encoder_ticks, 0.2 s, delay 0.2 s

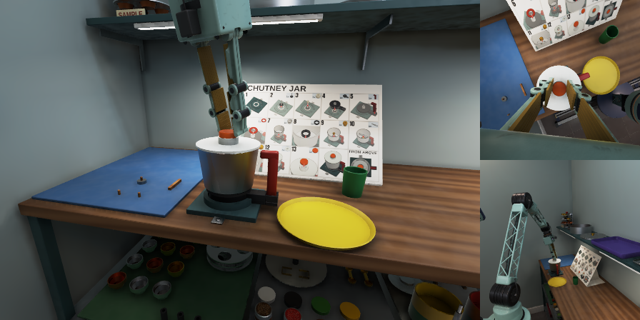R joints 11 27 103 -19 51 99, 726 -220 189, -3 -25 -97, -99 14 0, 37. Torso joints 32. Camera 416 180 266, 55 -78 -30, -81 -58 1
2172,2350,3221,1835,2628,3174,37,32

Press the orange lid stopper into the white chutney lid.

2169,2350,3223,1828,2628,3182,30,31
